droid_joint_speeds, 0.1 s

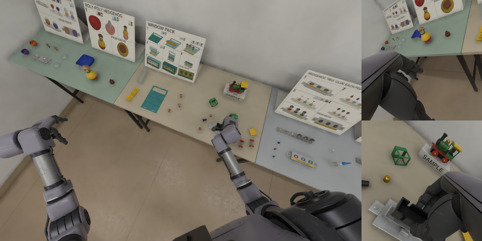R joints -15 5 101 -25 -62 55, 372 -369 62, 0 -1 -100, 71 -71 1, 24, tips 15 25 124, 22 64 126, 5 64 125, -12 42 56, -28 39 51. L joints 24 24 90 24 -77 0, 592 425 250, 0 0 -100, -100 0 0, 96, tips 15 12 123, 26 -105 124, 5 -106 125, -16 -106 122, -40 -102 103. Torso joints 595. Base. Camera 212 -20 882, 34 -13 -93, -36 -93 0

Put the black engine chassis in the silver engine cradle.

[0.03, -0.03, -0.13, -0.05, 0.09, 0.04, 0.90, 0.000, 0.000, 0.000, 0.000, 0.000, 0.000, 0.000, 0.000, 0.000, 0.000, 0.000, 0.000, 0.000, 0.000, 0.000, 0.00, 0.01, 0.00, 0.00, 0.00, 0.00, 0.00, 0.000, 0.000, 0.000, 0.000, 0.000, 0.000, 0.000, 0.000, 0.000, 0.000, 0.000, 0.000, 0.000, 0.000, 0.000, 0.000, 0.000, 0.000, 0.00]
